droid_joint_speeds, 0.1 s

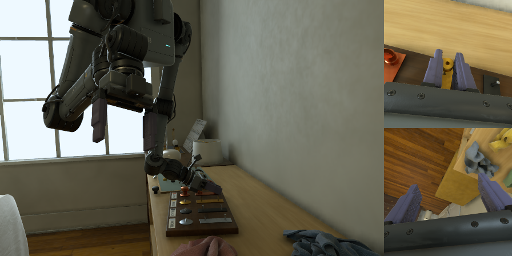R joints -24 5 30 139 -1 -99 0, 285 -480 379, 21 -39 -90, 42 86 -27, 94. L joints -19 7 -60 61 80 -11 -134, 220 208 75, 76 47 -46, 53 -85 1, 20. Torso joints 655. Base. Camera 621 -929 448, -41 91 -9, 91 41 -3

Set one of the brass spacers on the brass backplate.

[0.00, 0.00, 0.00, 0.00, 0.00, 0.00, -0.01, 0.00, -0.01, 0.05, 0.00, 0.16, -0.06, -0.12, -0.12, 1.00, 0.000, 0.000, 0.000, 0.00]
